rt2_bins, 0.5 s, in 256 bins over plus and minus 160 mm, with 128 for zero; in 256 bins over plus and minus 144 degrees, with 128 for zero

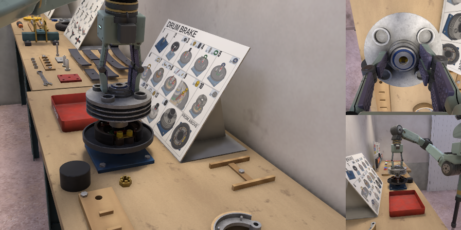R 623 48 179, -3 8 -100, 93 37 0, 52. Base. Camera 672 -670 410, 9 92 -39, 100 -7 7

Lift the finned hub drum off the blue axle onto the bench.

0 162 93 151 128 128 128 171 128 128 128
